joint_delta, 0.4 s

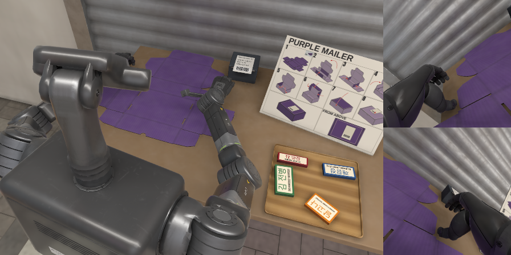R joints 59 -2 -51 55 -12 -44 57, 733 22 816, 50 5 -87, 86 7 50, 56, tips 15 11 124, 21 82 125, 4 82 125, -12 83 122, -28 85 109. L joints 46 45 -35 69 29 -27 27, 700 427 818, 50 4 -87, -86 -7 -50, 56, tips 15 -12 124, 21 -82 125, 4 -83 125, -12 -83 122, -28 -85 109. Torso joints 236. Base. Camera -182 -280 1651, 61 28 -74, 42 -91 1

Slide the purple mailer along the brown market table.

R505503470480498514534500t500500501i500500500m500500500r500500500l500499500 L494492500485494515499500t500501500i500501500m500500500r500500500l500500500 T501 B500500500
